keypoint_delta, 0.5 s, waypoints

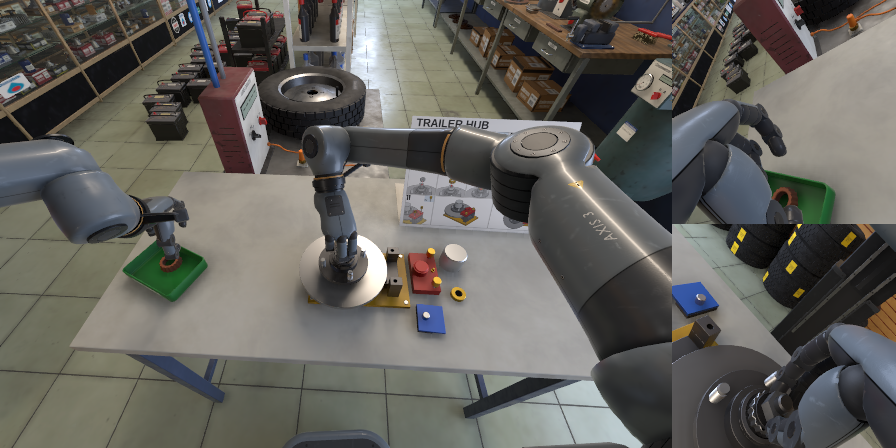R 15 495 365, -1 100 -1, 21 -1 -98, 16, tips 15 32 123, 25 65 124, 6 64 125, -14 42 57. L -319 444 350, 0 100 1, 29 1 -96, 29, tips 18 -16 108, 27 -78 109, 6 -44 75, -13 -40 66. Head -2 49. Camera 1481, 0 75 66, 100 0 0

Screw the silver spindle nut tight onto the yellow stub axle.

R507500498524500482477500525t509523491i499490497m500486493r500500500 L502500500500499496498499504t500501500i500500500m500500500r500500500 E500500
